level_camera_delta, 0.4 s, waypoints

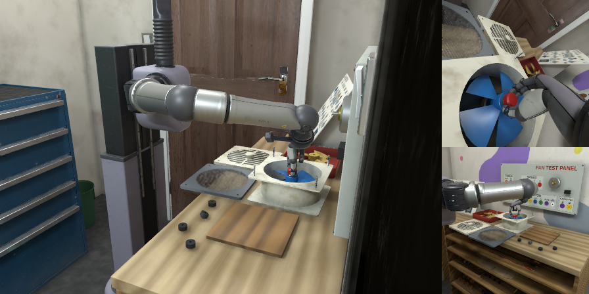R 208 386 914, 0 100 -1, 16 1 99, 24, tips 13 20 104, 20 57 105, 5 56 105, -9 34 55. Base. Camera 463, 0 33 94, 100 0 0

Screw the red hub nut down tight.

R500499500501603499483t502515497i499492498m500493498r500500496 B500500500
